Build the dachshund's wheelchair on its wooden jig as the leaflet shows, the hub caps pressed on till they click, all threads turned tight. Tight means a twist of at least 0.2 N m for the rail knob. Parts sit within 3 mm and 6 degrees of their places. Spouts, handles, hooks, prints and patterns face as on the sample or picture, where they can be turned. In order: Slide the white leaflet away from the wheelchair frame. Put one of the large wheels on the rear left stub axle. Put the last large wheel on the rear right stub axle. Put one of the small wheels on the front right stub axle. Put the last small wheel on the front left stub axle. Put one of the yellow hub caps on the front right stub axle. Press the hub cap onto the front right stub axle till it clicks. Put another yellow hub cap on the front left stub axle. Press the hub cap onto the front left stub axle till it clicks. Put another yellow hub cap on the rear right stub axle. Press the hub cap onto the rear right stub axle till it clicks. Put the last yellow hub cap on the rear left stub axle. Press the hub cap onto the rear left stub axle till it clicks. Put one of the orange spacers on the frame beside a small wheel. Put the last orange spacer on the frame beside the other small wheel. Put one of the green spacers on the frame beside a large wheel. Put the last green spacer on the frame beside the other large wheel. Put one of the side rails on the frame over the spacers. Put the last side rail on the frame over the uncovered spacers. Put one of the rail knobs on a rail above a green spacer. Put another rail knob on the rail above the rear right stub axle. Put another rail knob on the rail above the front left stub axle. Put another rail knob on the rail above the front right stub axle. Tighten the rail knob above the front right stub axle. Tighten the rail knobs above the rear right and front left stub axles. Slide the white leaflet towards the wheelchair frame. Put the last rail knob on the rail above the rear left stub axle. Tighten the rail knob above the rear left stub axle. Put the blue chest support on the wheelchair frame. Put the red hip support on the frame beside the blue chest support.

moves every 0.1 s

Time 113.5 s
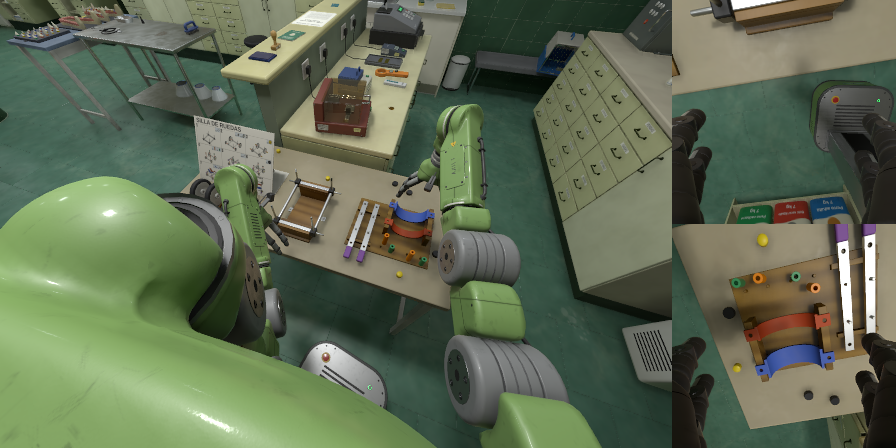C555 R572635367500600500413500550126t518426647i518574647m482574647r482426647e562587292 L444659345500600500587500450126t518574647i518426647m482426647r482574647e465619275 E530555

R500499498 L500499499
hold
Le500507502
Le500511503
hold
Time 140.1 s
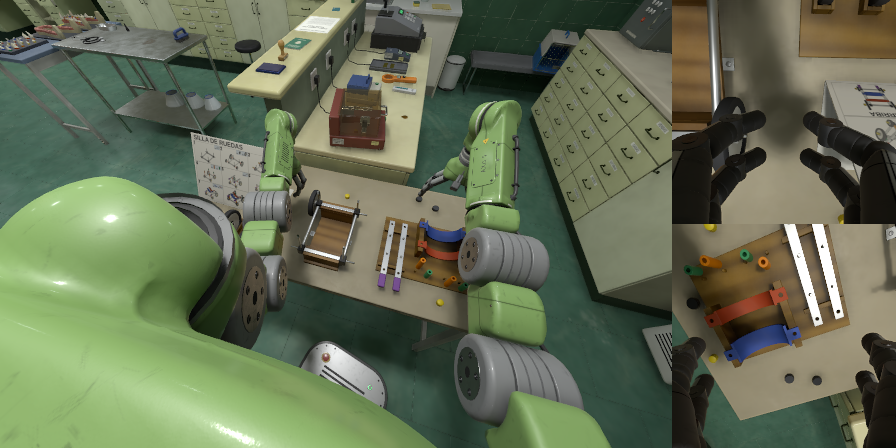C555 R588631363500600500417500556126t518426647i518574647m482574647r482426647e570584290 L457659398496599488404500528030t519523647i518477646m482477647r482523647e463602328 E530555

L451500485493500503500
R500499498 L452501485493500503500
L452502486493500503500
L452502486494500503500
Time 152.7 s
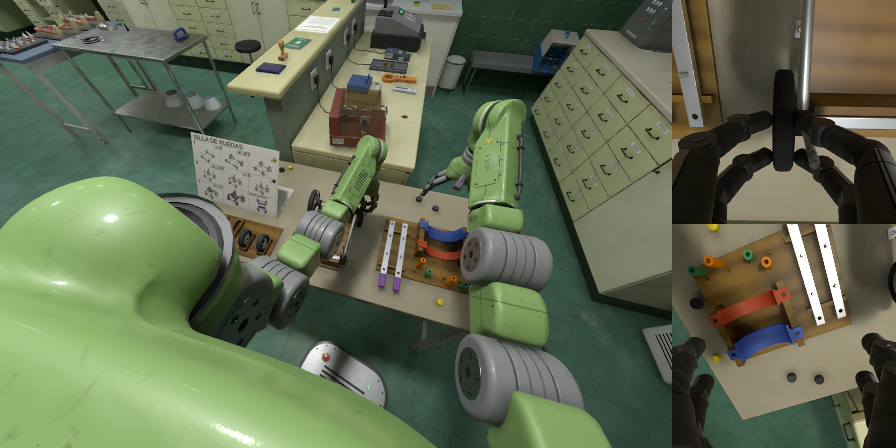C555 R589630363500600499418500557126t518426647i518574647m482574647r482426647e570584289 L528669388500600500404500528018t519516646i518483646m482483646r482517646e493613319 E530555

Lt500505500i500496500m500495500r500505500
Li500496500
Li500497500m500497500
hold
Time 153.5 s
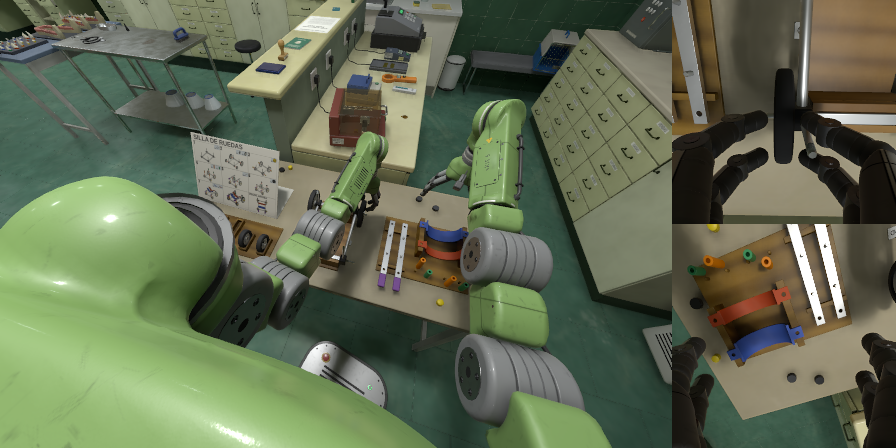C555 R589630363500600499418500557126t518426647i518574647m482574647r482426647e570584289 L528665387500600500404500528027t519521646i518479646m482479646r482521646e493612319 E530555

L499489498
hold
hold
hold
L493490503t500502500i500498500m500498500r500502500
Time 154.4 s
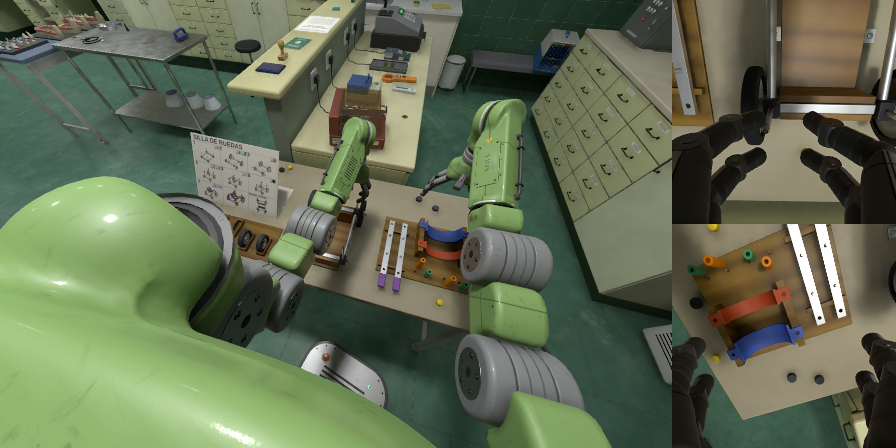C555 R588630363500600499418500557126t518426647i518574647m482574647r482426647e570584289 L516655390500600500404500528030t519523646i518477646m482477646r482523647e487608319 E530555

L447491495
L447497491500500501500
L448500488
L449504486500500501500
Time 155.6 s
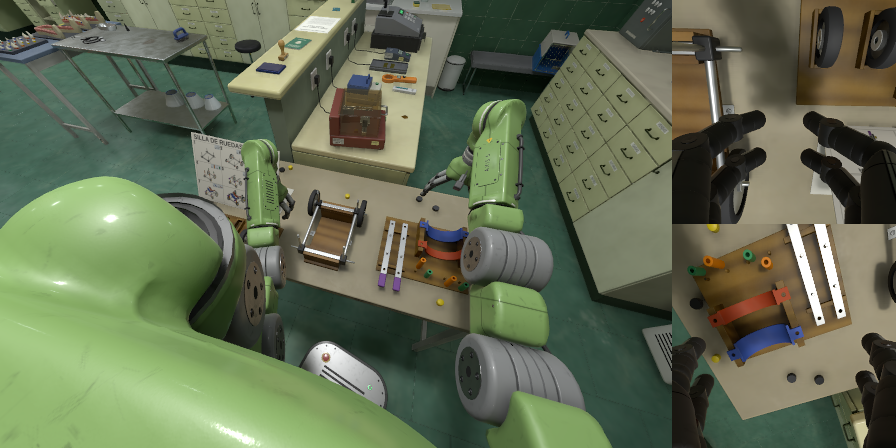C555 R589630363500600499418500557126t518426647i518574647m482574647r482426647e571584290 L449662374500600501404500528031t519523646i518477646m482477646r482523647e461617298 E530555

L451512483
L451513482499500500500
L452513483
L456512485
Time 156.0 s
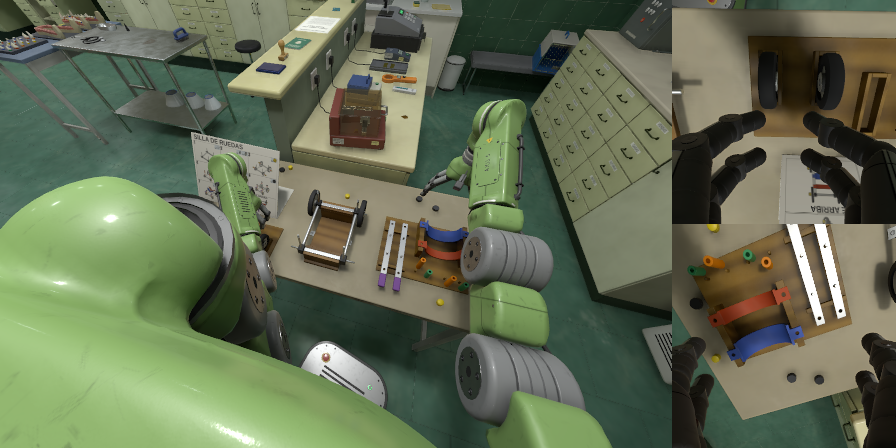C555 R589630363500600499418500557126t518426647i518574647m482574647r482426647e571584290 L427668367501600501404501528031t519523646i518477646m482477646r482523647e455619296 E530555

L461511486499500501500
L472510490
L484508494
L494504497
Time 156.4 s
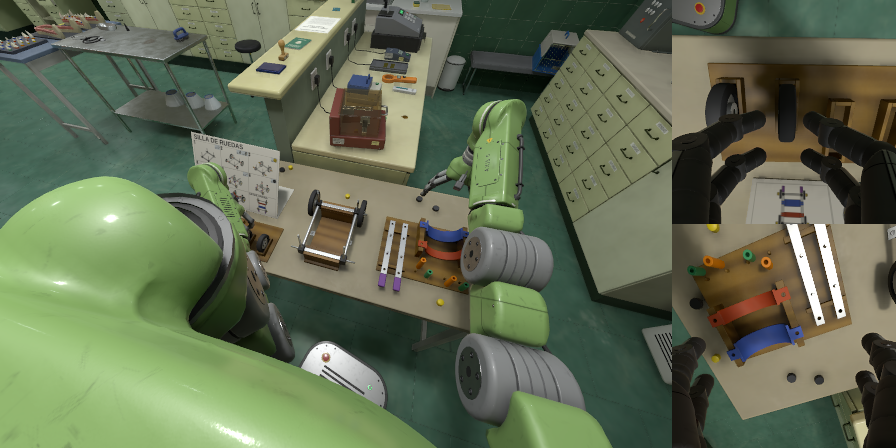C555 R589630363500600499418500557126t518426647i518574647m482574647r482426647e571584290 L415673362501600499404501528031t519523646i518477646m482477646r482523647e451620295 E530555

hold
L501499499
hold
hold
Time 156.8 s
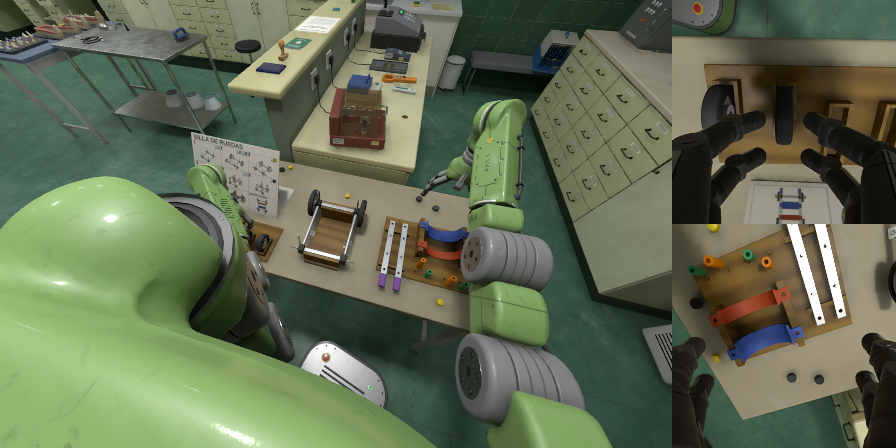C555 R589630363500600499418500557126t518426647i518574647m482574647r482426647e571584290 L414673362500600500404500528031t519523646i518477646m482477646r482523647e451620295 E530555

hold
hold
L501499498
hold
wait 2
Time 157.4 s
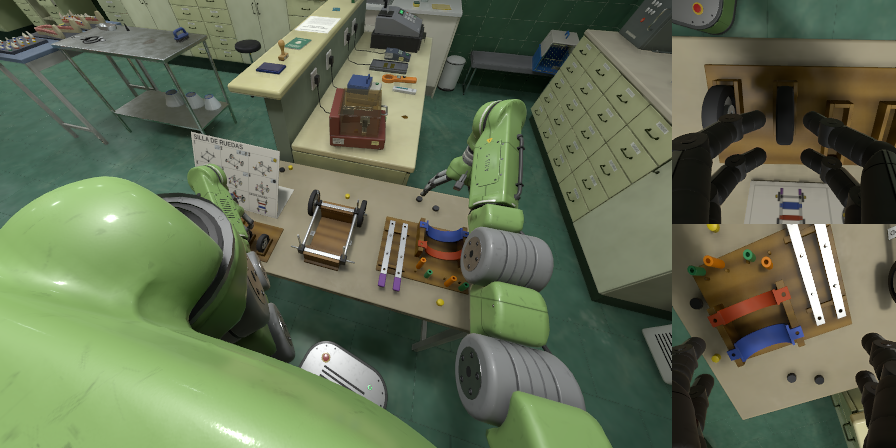C555 R589630363500600499418500557126t518426647i518574647m482574647r482426647e571584290 L414673362500600500404500528031t519523646i518477646m482477646r482523647e451620295 E530555

L500509498501499500500e500501499
L500518497
L500518497
L500512499
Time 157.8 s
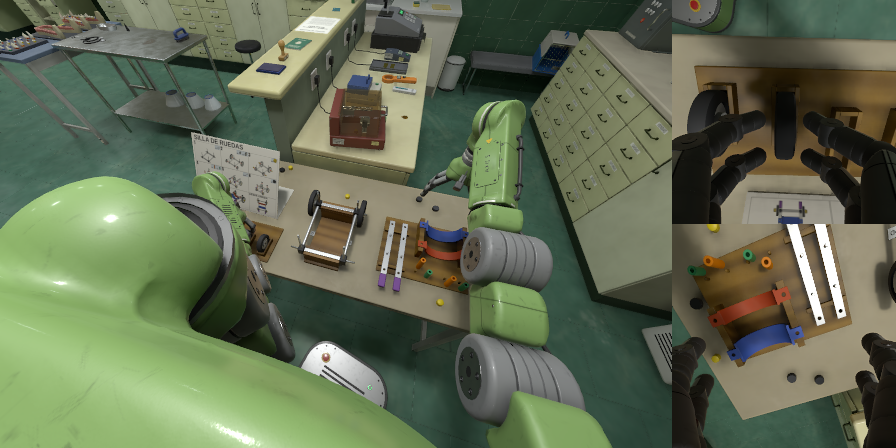C555 R589631363500600499418500557126t518426647i518574647m482574647r482426647e571584290 L414680362500600500404500527031t519523646i518477646m482477646r482523647e452622294 E530555

L500506499
hold
hold
Lt500498500i500502500m500502500r500497500
Lt500492500i500508500m500508500r500492500
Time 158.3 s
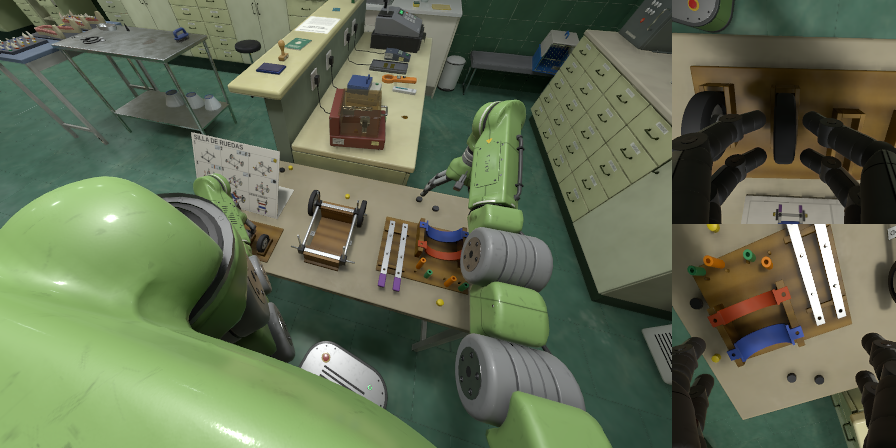C555 R589631363500600499418500557126t518426647i518574647m482574647r482426647e571584290 L414682362500600500404500527029t519522646i518477646m482477646r482522647e452623294 E530555

Lt500496500i500503500m500503500r500497500
Lt500491497i500514495m500514495r500486495
Lt500499500i500501500m500502500r500498500
Lm500500501
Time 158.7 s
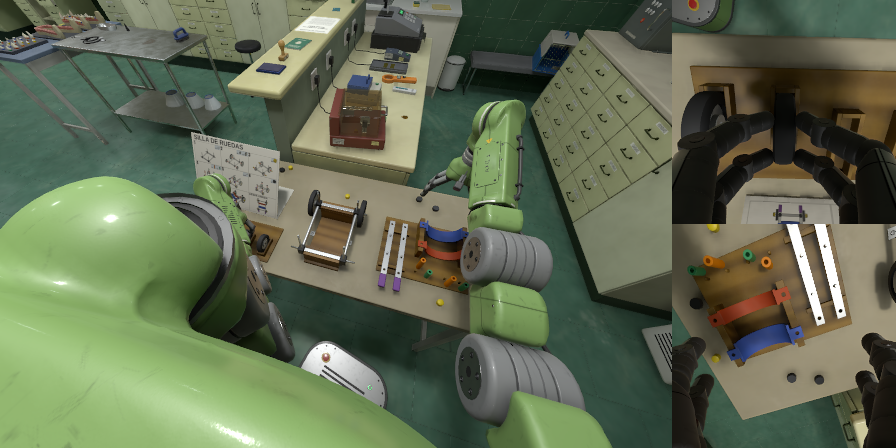C555 R589631363500600499418500557126t518426647i518574647m482574647r482426647e571584290 L414682362500600500404500527017t519517646i518483646m482483646r482516646e452623294 E530555

Lt500489496i500515495m500516494r500483494
Lt500476488i500534482m500534481r500466481
Lt500469481i500543470m500543469r500457469
Lm500542471r500458470
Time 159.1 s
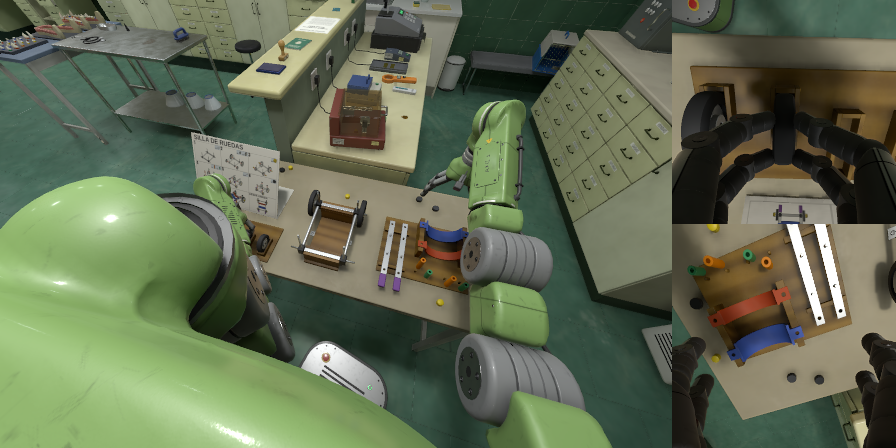C555 R589631363500600499418500557126t518426647i518574647m482574647r482426647e571584290 L414682362500600500404500527012t519514645i518486645m482486645r482514645e452623294 E530555

Li500541471
hold
hold
L501489499
L501479499
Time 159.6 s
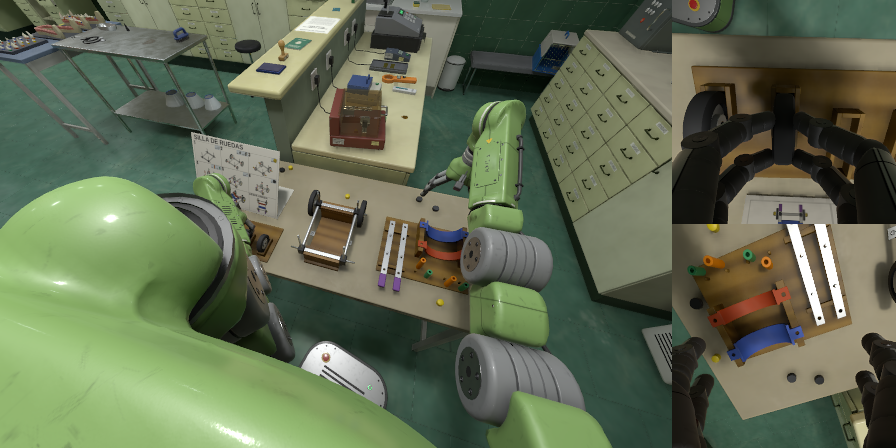C555 R589631363500600499418500557126t518426647i518574647m482574647r482426647e571584290 L414680362500600500404500527012t519514645i518486645m482486645r482514645e452623294 E530555

L505473502
L511472506
L523472513500500498500
L535474519501500497500
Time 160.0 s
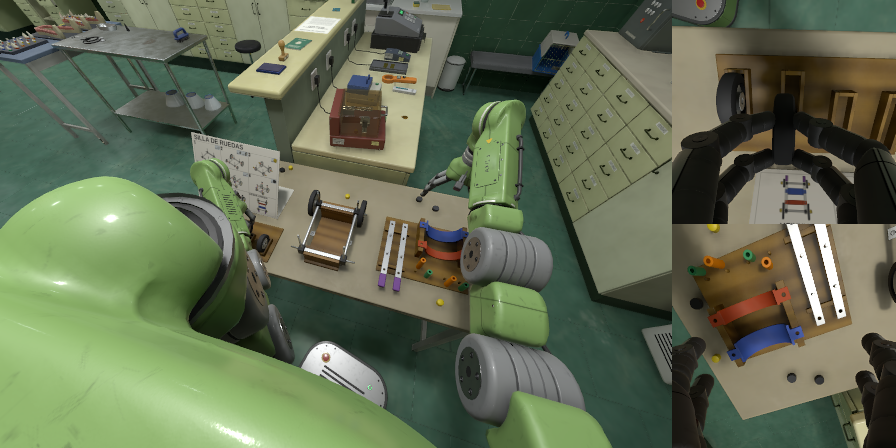C555 R589631363500600499418500557126t518426647i518574647m482574647r482426647e571584290 L420668366501600501404501527012t519514645i518486645m482486645r482514645e453618297 E530555

L543478520501500497500
L548482518501500497500
L550485514501500497500
L551486511502500497500
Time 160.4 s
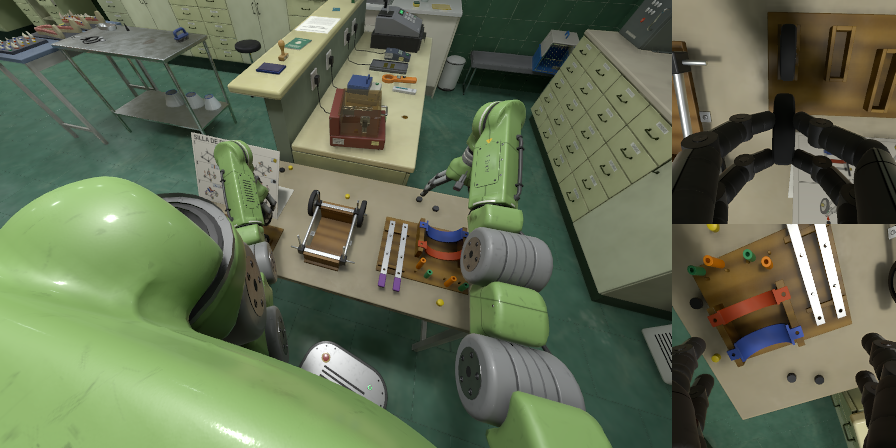C555 R589631363500600499418500557126t518426647i518574647m482574647r482426647e571584290 L440660374505600502404504527012t519514645i518486645m482486645r482514645e457616300 E530555

L552489507
L552491504501500498500
L554493501
L554494498501500498500
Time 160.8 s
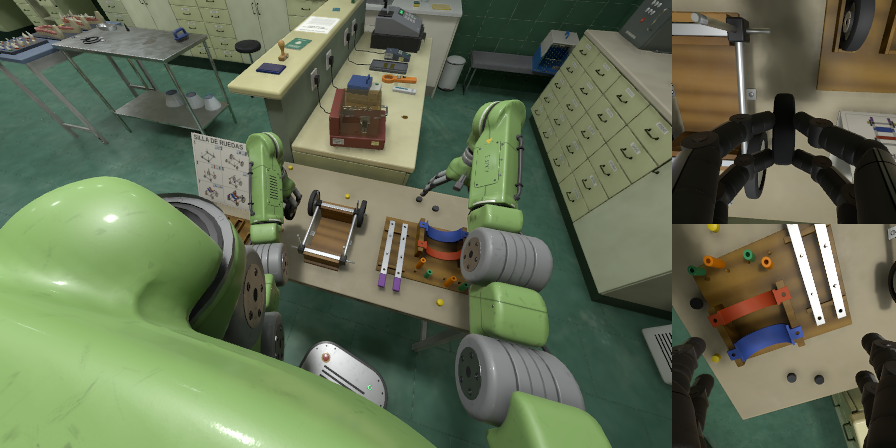C555 R589631363500600499418500557126t518426647i518574647m482574647r482426647e571584290 L463657377507600504404505527012t519514645i518486645m482486645r482514645e464616301 E530555

L554496494
L553498491
L553500488e516503496
L552502484e515502494
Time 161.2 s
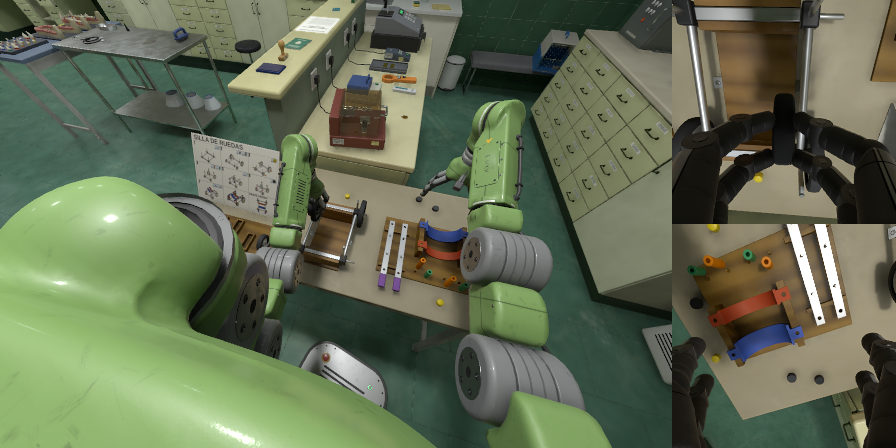C555 R589631363500600499418500557126t518426647i518574647m482574647r482426647e570584290 L487656374507600504404506527012t519514645i518486645m482486645r482514645e471618299 E530555

L551503481
L549506478499500500500
L547508475
L545510472499501500500
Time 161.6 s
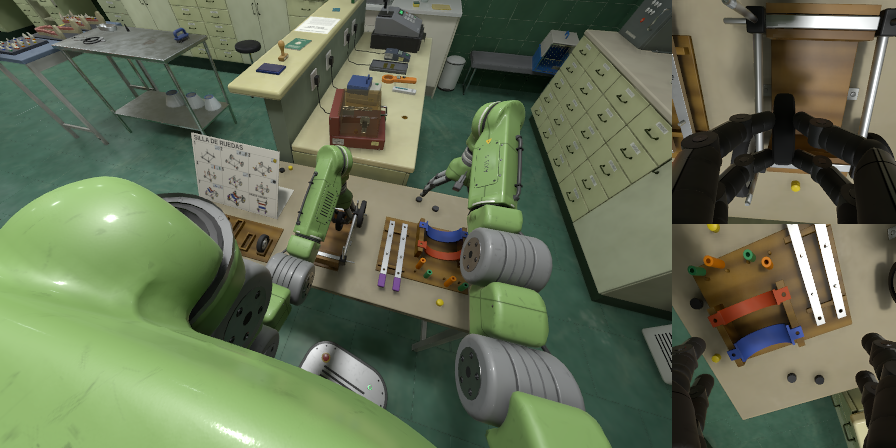C555 R589631363500600499418500557126t518426647i518574647m482574647r482426647e570584290 L508659366507600504404505527012t519514645i518486645m482486645r482514645e477621295 E530555

L543513469499501501500
L540515466499500502500
L535518463499500502500
L529521461499500502500
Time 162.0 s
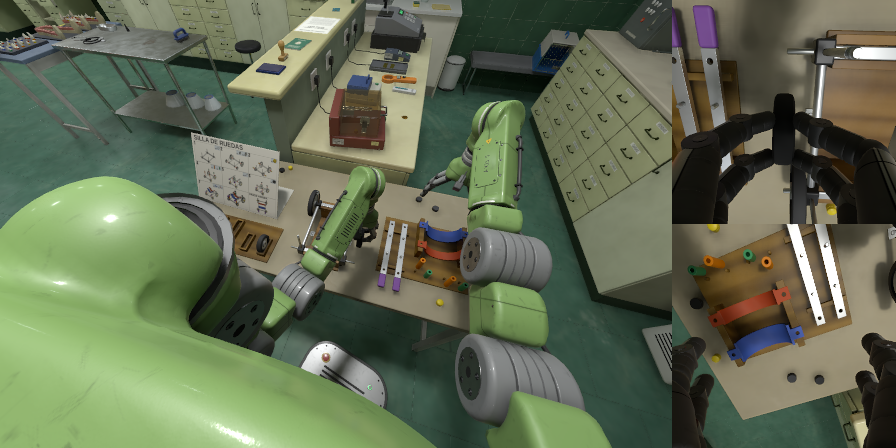C555 R589631363500600499418500557126t518426647i518574647m482574647r482426647e570584290 L526666351503600502404502527012t519514645i518486645m482486645r482514645e482625289 E530555

L520524461499500502500
L510525464498500501500
L496522472498500501500
L486517481
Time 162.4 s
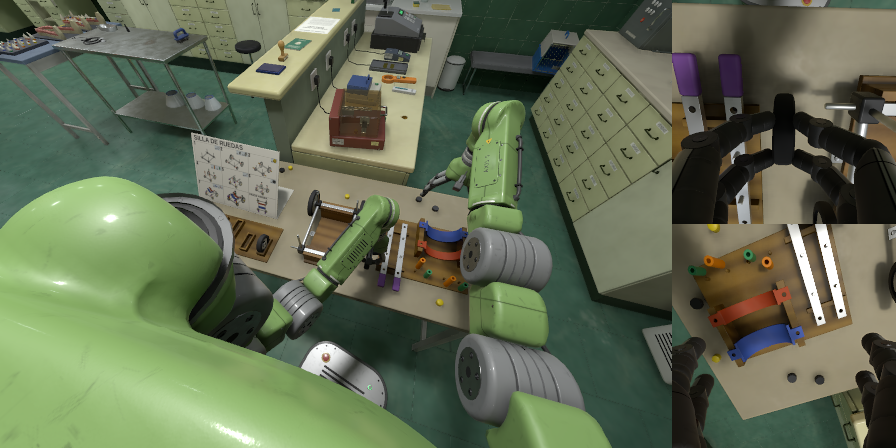C555 R589631363500600499418500557126t518426647i518574647m482574647r482426647e570584290 L531677337500600500404500527012t519514645i518486645m482486645r482514645e479631281 E530555

L481510491
L482504499
L490501501
L497500500
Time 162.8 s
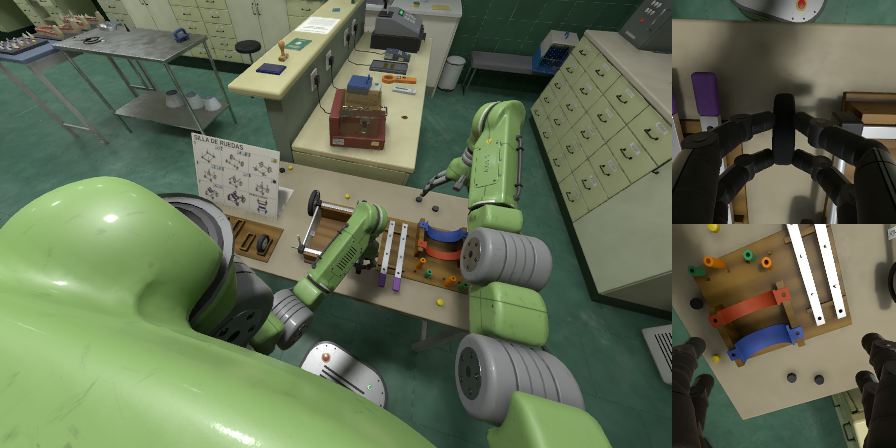C555 R589631363500600499418500557126t518426647i518574647m482574647r482426647e571584290 L524680335501600500404501527012t519514645i518486645m482486645r482514645e475632277 E530555

hold
hold
hold
L498499499
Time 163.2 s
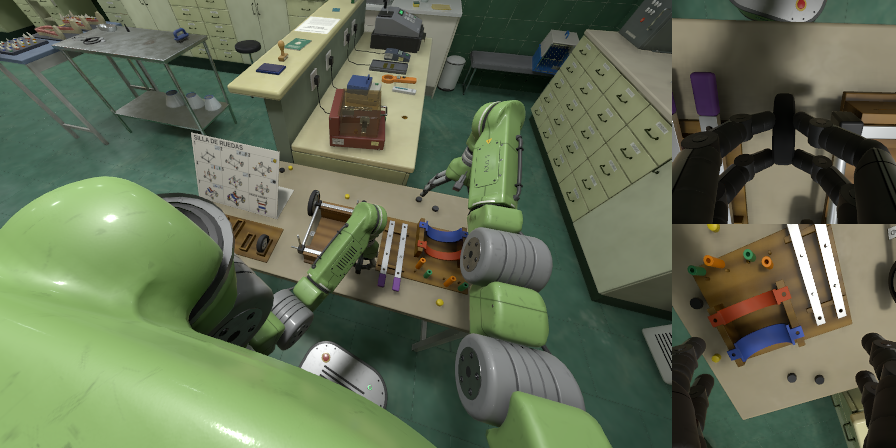C555 R589631363500600499418500557126t518426647i518574647m482574647r482426647e570584290 L524680335500600500404500527012t519514645i518486645m482486645r482514645e475632277 E530555

L497499499t500471483i500542470m500541472r500459472
L497499500500500501500
L497500500
L496500500
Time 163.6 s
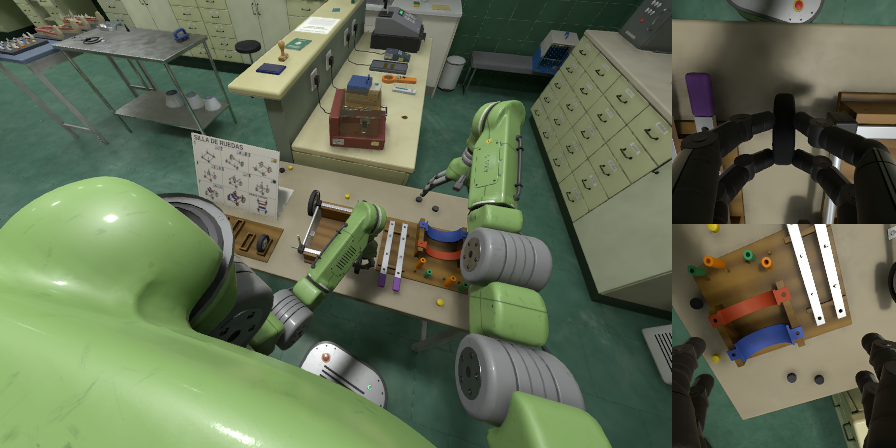C555 R589631363500600499418500557126t518426647i518574647m482574647r482426647e570584290 L523680335499600500404500527012t519514645i518486645m482486645r482514645e475632277 E530555

L495499500
L495499500
L495499500
L495499501
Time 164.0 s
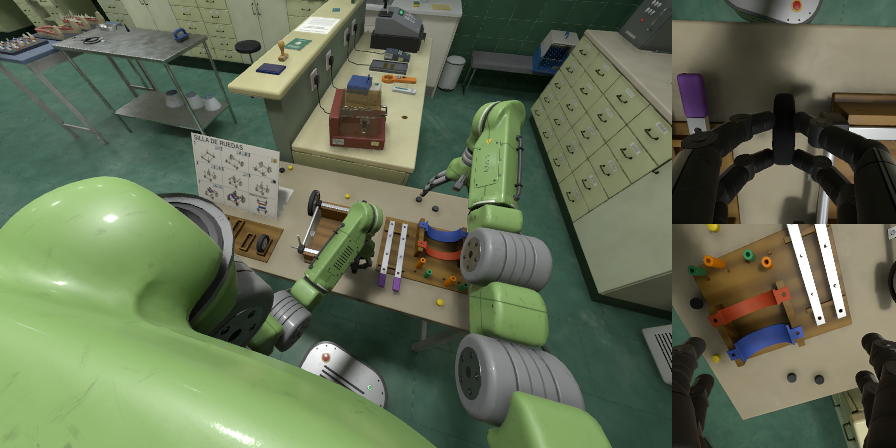C555 R589631363500600499418500557126t518426647i518574647m482574647r482426647e570584290 L521680336499600500404500527012t519514645i518486645m482486645r482514645e474632276 E530555

L495499501
L495499500
L495499500
L495499500
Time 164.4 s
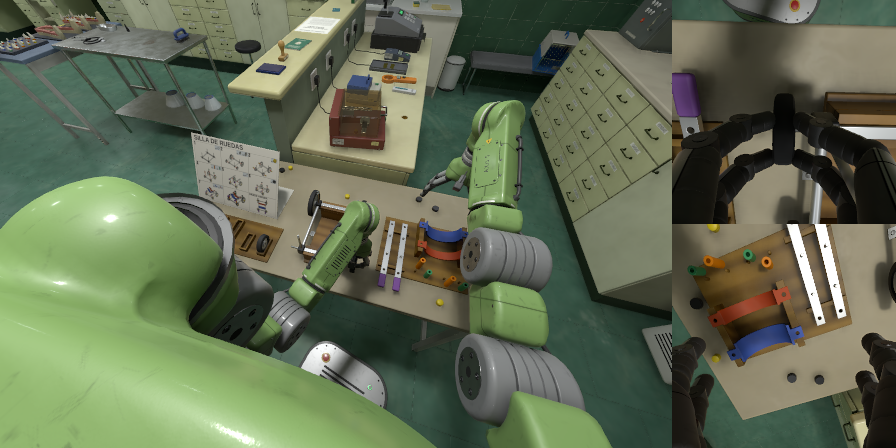C555 R589631363500600499418500557126t518426647i518574647m482574647r482426647e570584290 L519680336499600500404500527012t519514645i518486645m482486645r482514645e473632276 E530555

L495499500
L495499500
L495499501
L494500501
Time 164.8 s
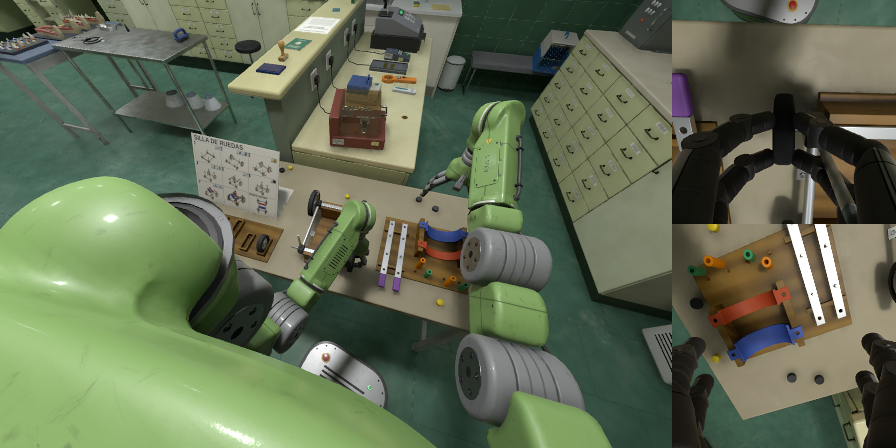C555 R589631363500600499418500557126t518426647i518574647m482574647r482426647e570584290 L516680337500600500404500527012t519514645i518486645m482486645r482514645e473632275 E530555

L494500500
L495499500
L496499500
L497499499
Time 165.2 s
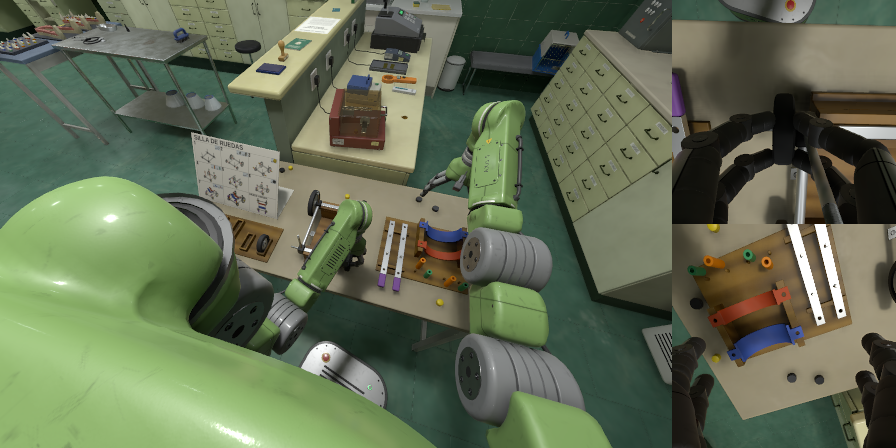C555 R589631363500600499418500557126t518426647i518574647m482574647r482426647e570584290 L514680337500600500404500527012t519514645i518486645m482486645r482514645e472632275 E530555

hold
hold
hold
Lt500480490i500530483m500529485r500471484
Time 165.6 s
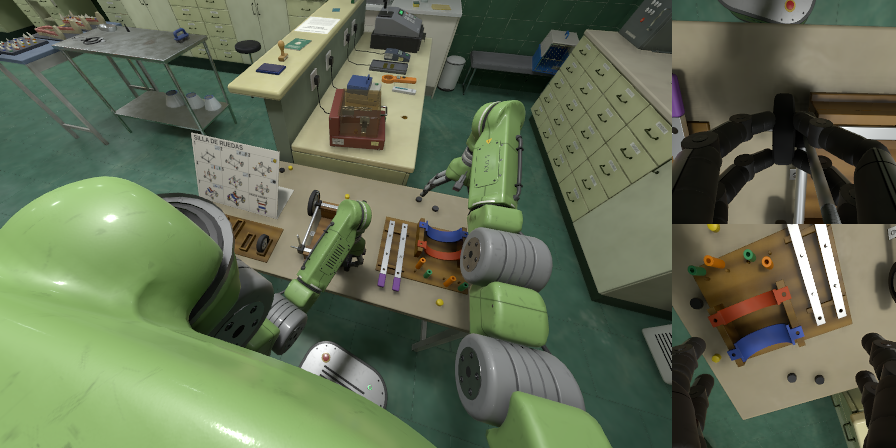C555 R589631363500600499418500557126t518426647i518574647m482574647r482426647e570584290 L514680337499600500404500527012t519514645i518486645m482486645r482514645e472632275 E530555

Lt500495498i500508497m500508497r500492497
Lt500501500i500499500m500499500r500501500
Lt500501500r500501500
Lt500502500i500499500m500499500r500501500
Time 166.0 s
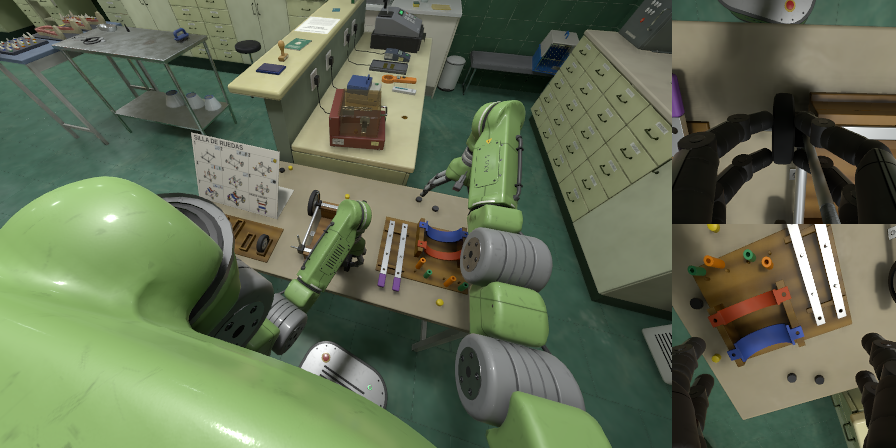C555 R589631363500600499418500557126t518426647i518574647m482574647r482426647e570584290 L514680337499600500404500527017t519516645i518483646m482483645r482516646e472632275 E530555

Li500499500m500499500r500501500
Lt500502500r500501500
Lt500500499
L500498499
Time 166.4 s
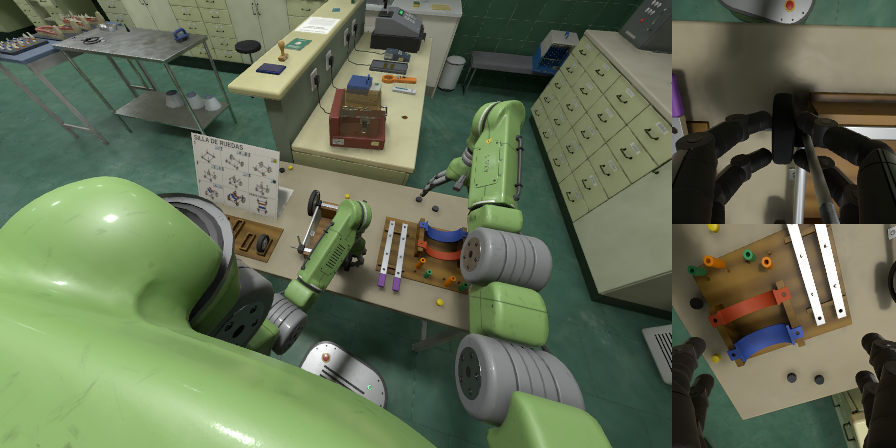C555 R589631363500600499418500557126t518426647i518574647m482574647r482426647e570584290 L514680337499600500404499527020t519517645i518482646m482482646r482517646e472632275 E530555

L500494499
L500489499
L500487499t500500501
L500488499t500502501i500499500m500499500r500502500
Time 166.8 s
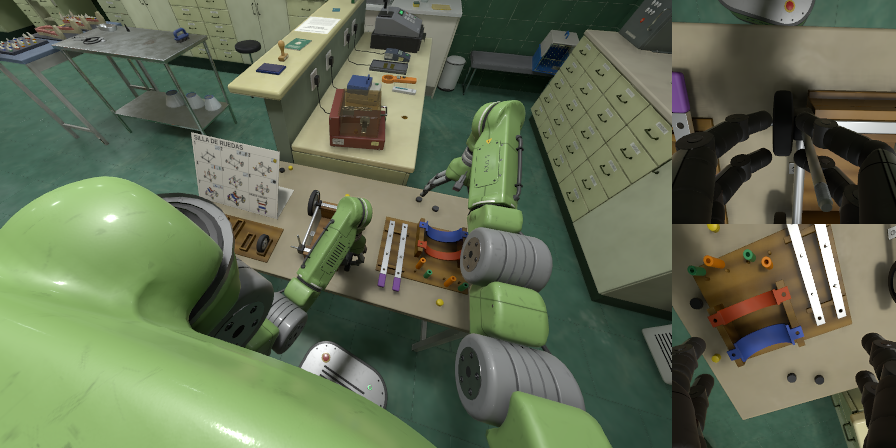C555 R589631363500600499418500557126t518426647i518574647m482574647r482426647e570584290 L514676337499600500404499527019t519517644i518482646m482482646r482517646e472631275 E530555

L500493499t500503501i500498500m500498500r500503500
Lt500503502i500497501m500497501r500504501
Lt500503501
hold
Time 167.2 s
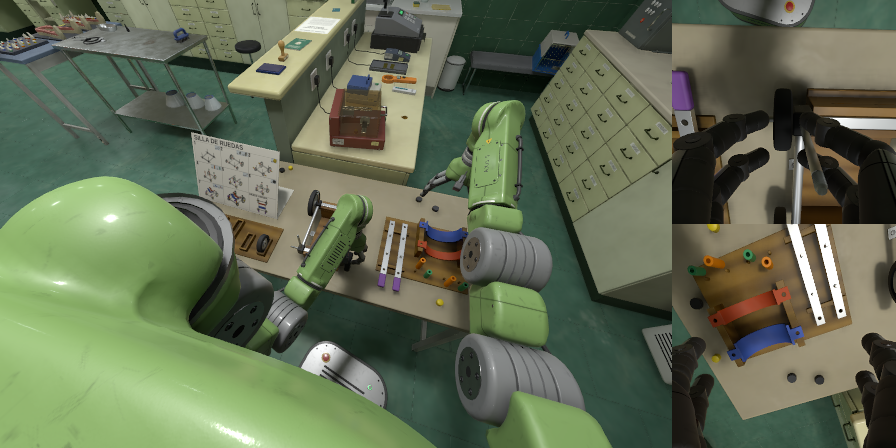C555 R589631363500600499418500557126t518426647i518574647m482574647r482426647e570584290 L514675338499600500404499527025t519521646i518479646m482479646r482521646e472630275 E530555

L502498498
L509495497502500500500
L516492496503501501500
L521491494504501502500
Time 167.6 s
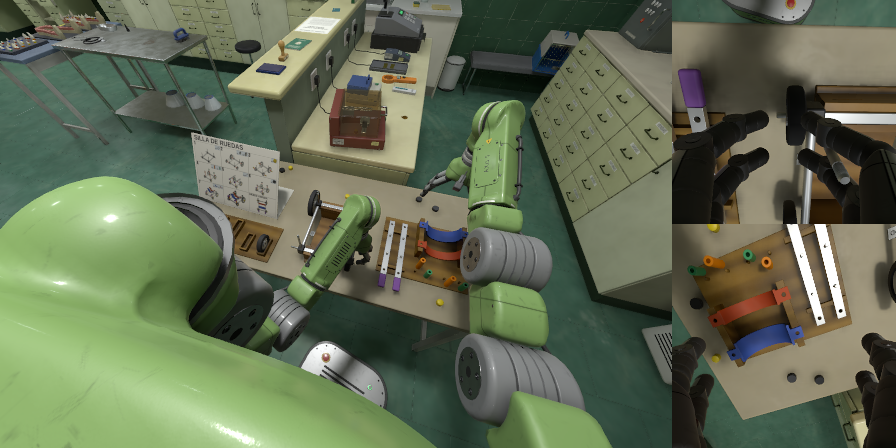C555 R589631363500600499418500557126t518426647i518574647m482574647r482426647e571584290 L519672337498600503404497528026t519521646i518479647m482479646r482521647e473630276 E530555

L524490492506501502500
L527487490506502502500
L530482489505503502500
L531476488
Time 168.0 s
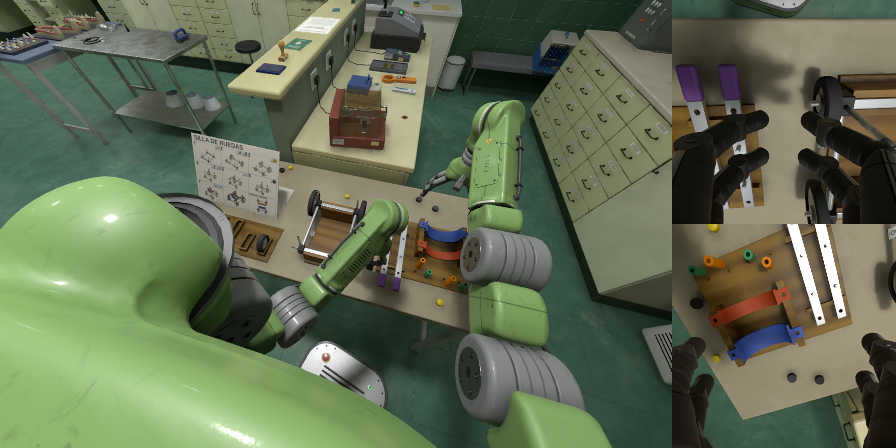C555 R589631363500600499418500557126t518426647i518574647m482574647r482426647e570584290 L531666333495599511405492530026t519521646i518479647m482479646r482521647e478628277 E530555

L526472489500502500500
L514474496498502499500
L500480505497502499500
L488488516495502498500
